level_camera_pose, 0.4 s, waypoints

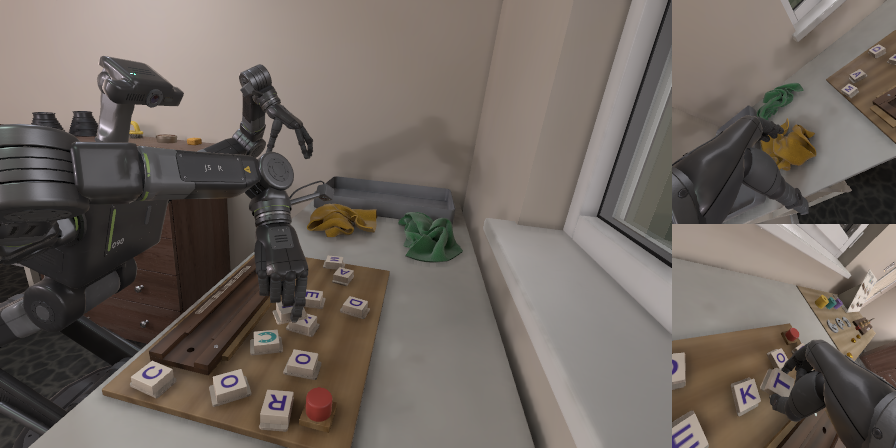R -56 335 503, 1 100 1, 37 0 -93, 18, tips 15 23 124, 16 69 125, 6 44 64, -9 40 58, -21 40 52. L -133 170 1053, 0 100 0, -98 0 19, 96, tips 15 12 123, 21 -106 124, 4 -106 125, -13 -107 122, -28 -104 102. Base. Camera 412, 2 34 94, 100 -6 0
R486584376501600501537500407018t500500500i500500500m500500500r500500500l500500500 L467542513500600500402500519096t500500500i500500500m500500500r500500500l500500500 B500500500

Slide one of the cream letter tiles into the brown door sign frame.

R462584368500600500498500400003t502521494i502480494m500501499r499501499l500501499
